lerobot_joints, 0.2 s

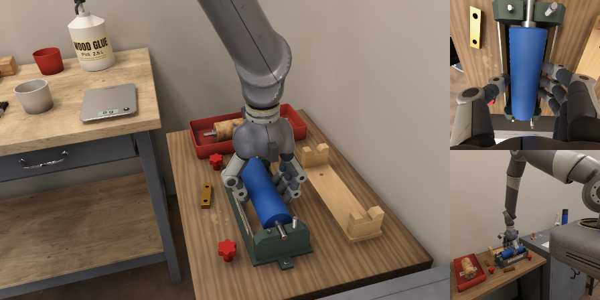R joints -11 52 -11 103 11 32 -17, 594 25 69, 0 0 -100, 100 -7 0, 57, tips 0 -42 175, 30 39 178, 0 39 178, -30 39 178. Torso joints 942. Base. Camera 389 -478 564, 21 79 -58, 95 -30 -7
{"j1.pos": -11.5, "j2.pos": 51.5, "j3.pos": -11.0, "j4.pos": 102.9, "j5.pos": 10.9, "j6.pos": 31.7, "j7.pos": -16.7, "grip.pos": 38, "thumb_x.pos": 0.0, "thumb_y.pos": -41.5, "thumb_z.pos": 175.3, "index_x.pos": 30.3, "index_y.pos": 39.3, "index_z.pos": 178.0, "middle_x.pos": 0.0, "middle_y.pos": 39.2, "middle_z.pos": 177.9, "ring_x.pos": -30.3, "ring_y.pos": 39.1, "ring_z.pos": 178.0, "t1.pos": 942.1, "forward.pos": 0.0, "left.pos": 0.0, "turn_left.pos": 0.0}

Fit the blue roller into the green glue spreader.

{"j1.pos": -11.6, "j2.pos": 51.0, "j3.pos": -11.2, "j4.pos": 103.1, "j5.pos": 10.6, "j6.pos": 32.1, "j7.pos": -16.6, "grip.pos": 47, "thumb_x.pos": 0.0, "thumb_y.pos": -49.2, "thumb_z.pos": 175.3, "index_x.pos": 30.3, "index_y.pos": 46.9, "index_z.pos": 178.0, "middle_x.pos": 0.0, "middle_y.pos": 46.8, "middle_z.pos": 177.9, "ring_x.pos": -30.3, "ring_y.pos": 46.6, "ring_z.pos": 178.1, "t1.pos": 942.1, "forward.pos": 0.0, "left.pos": 0.0, "turn_left.pos": 0.0}
